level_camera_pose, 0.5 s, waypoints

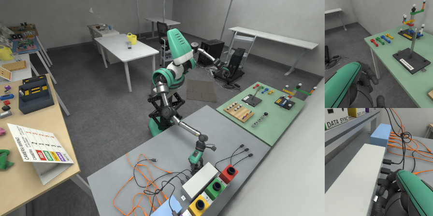R 264 922 387, 26 86 -43, -85 -1 -53, 6, tips 17 32 107, 18 60 108, 6 45 63, -10 43 56, -22 42 51. L 731 757 1339, 23 87 -43, -89 1 -46, 14, tips 17 -27 107, 17 -68 108, 6 -43 74, -10 -40 66, -21 -39 59. Base. Camera 1748, 2 68 74, 100 -2 0
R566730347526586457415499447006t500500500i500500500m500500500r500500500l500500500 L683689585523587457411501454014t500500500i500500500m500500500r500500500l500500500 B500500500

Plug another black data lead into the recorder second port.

R567731346526586457415499447000t503521486i505479486m500499501 L683689584523588457411500454014i500501500m500499499
